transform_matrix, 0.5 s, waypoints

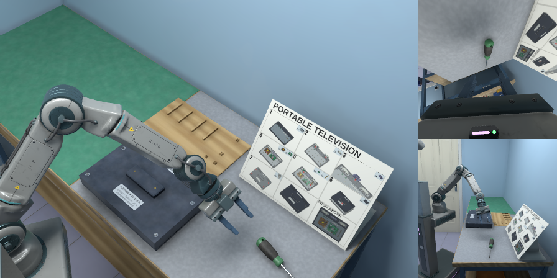R -62 -627 159, -47 -51 -72, 45 -84 30, 52. Base. Camera -691 -348 1286, 63 -19 -75, -29 -96 -1
matrix: 0.754 0.453 -0.475 -0.062 0.182 -0.839 -0.513 -0.627 -0.631 0.301 -0.715 0.159; gripper: 0.052
base: 0.000 0.000 0.000

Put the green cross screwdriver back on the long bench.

matrix: 0.768 0.453 -0.452 -0.062 0.185 -0.833 -0.521 -0.623 -0.613 0.316 -0.724 0.165
